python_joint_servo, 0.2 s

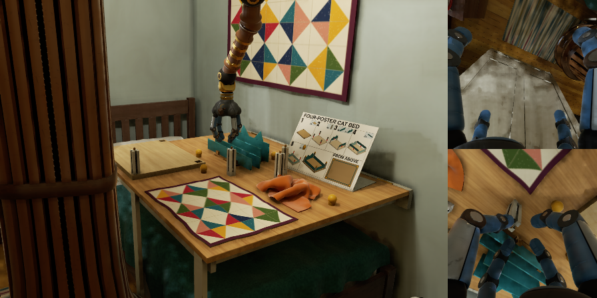R joints 100 88 -143 105 68 -40 -3, 281 -656 186, 0 0 -100, 94 33 0, 45, tips 0 -32 179, 32 0 178, 0 33 179, -32 0 178. L joints -42 47 83 94 -47 -98 43, 664 327 290, 0 0 -100, 0 -100 0, 195, tips 0 110 179, 110 0 179, 0 -110 179, -110 0 179. Torso joints 681. Base. Camera -1393 -290 645, 94 -20 -29, -20 -98 2
right.servo_j([1.753, 1.540, -2.501, 1.834, 1.185, -0.700, -0.057])
right.gripper.move(0.045)
right.move_thumb(0.000, -0.032, 0.179)
right.move_index(0.032, 0.000, 0.178)
right.move_middle(0.000, 0.033, 0.179)
right.move_ring(-0.032, 0.000, 0.178)
left.servo_j([-0.730, 0.829, 1.457, 1.646, -0.828, -1.704, 0.752])
left.gripper.move(0.195)
left.move_thumb(0.000, 0.110, 0.179)
left.move_index(0.110, 0.000, 0.179)
left.move_middle(0.000, -0.110, 0.179)
left.move_ring(-0.110, 0.000, 0.179)
torso.move(0.681)
base.move(0.000, 0.000, 0.000)

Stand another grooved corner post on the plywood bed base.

right.servo_j([1.742, 1.499, -2.512, 1.728, 1.240, -0.670, -0.145])
right.gripper.move(0.046)
right.move_thumb(0.000, -0.033, 0.179)
right.move_index(0.033, 0.000, 0.178)
right.move_middle(0.000, 0.032, 0.179)
right.move_ring(-0.034, 0.000, 0.178)
left.servo_j([-0.729, 0.829, 1.456, 1.645, -0.828, -1.704, 0.753])
